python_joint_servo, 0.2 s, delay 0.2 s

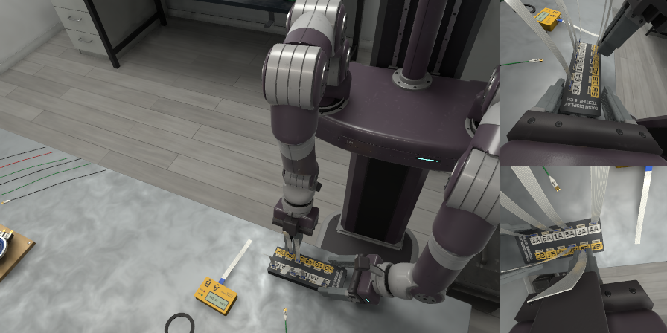R joints -5 36 37 122 3 -31 3, 338 -171 850, 28 0 -96, -2 -100 0, 10. L joints -13 61 34 87 102 56 -1, 374 -67 828, -2 -83 -56, -100 2 0, 70. Torso joints 770. Base. Camera 757 -14 1685, -56 -32 -76, -39 92 -10
right.servo_j([-0.088, 0.625, 0.649, 2.133, 0.057, -0.543, 0.055])
right.gripper.move(0.010)
left.servo_j([-0.220, 1.058, 0.585, 1.511, 1.778, 0.978, -0.009])
left.gripper.move(0.070)
torso.move(0.770)
base.move(0.000, 0.000, 0.000)

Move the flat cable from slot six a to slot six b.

right.servo_j([-0.066, 0.638, 0.630, 2.104, 0.056, -0.509, 0.034])
right.gripper.move(0.000)
left.servo_j([-0.231, 1.070, 0.587, 1.502, 1.791, 0.958, -0.013])
left.gripper.move(0.059)
torso.move(0.769)
